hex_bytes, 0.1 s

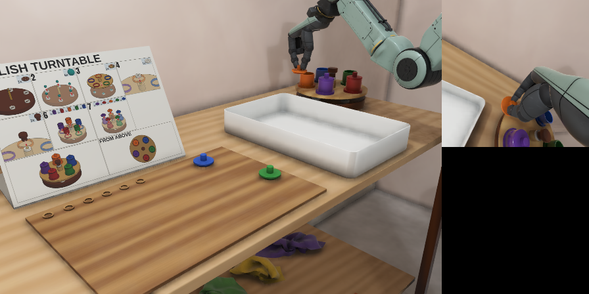R 259 283 1405, 0 100 -1, -56 0 83, 3, tips 20 40 149, 21 70 150, 8 53 80, -13 50 71. Base. Camera 1245, 0 38 92, 100 1 0

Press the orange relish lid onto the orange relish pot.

70B89081080280187DFFF7F48037F4800800800800800800800800800800800800
